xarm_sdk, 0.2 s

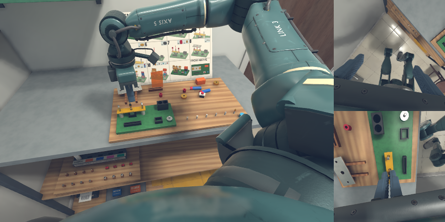R 459 -209 115, 0 0 -100, -93 38 0, 6. L 376 179 340, 0 0 -100, 0 -100 0, 110. Base. Head -40 46. Camera 91 -52 442, 53 -45 -72, -65 -76 0
right.set_servo_cartesian([458.8, -208.9, 114.8, 179.8, 0.0, -112.2])
right.set_gripper_position(44)
left.set_servo_cartesian([375.9, 179.3, 339.7, 179.9, -0.1, 0.0])
left.set_gripper_position(850)
base.move(0.0, 0.0, 0.0)
head.move(-40.2, 45.8)

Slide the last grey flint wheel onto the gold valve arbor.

right.set_servo_cartesian([461.5, -207.3, 110.8, 180.0, 0.2, -112.2])
right.set_gripper_position(4)
left.set_servo_cartesian([375.8, 179.0, 339.7, 179.9, 0.0, 0.0])
base.move(0.0, -0.1, 0.0)
